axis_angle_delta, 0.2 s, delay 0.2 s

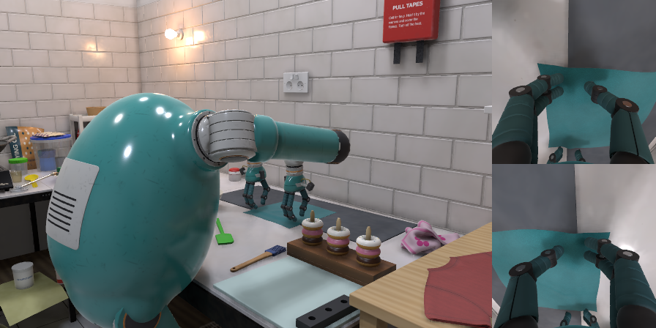R 558 -28 794, 10 1 -100, -99 7 -10, 30, tips 0 -24 145, 12 24 147, -12 23 147. L 574 175 794, 9 0 -100, 99 -7 9, 31, tips 0 24 146, 12 -23 147, -12 -24 147. Base. Camera -565 -922 1246, 69 70 -19, 71 -70 -2

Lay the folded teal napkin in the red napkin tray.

right position: 0.0 0.0 0.2; thumb: 0.0 0.0 0.0; index: 0.0 -0.1 0.0; middle: 0.0 0.1 0.0
left position: 0.1 0.0 0.2; rotation: 0.44 0.27 -0.86 0.6; thumb: 0.0 0.0 0.0; index: 0.0 -0.1 0.0; middle: 0.0 0.1 0.0
base: 0.0 0.0 0.0
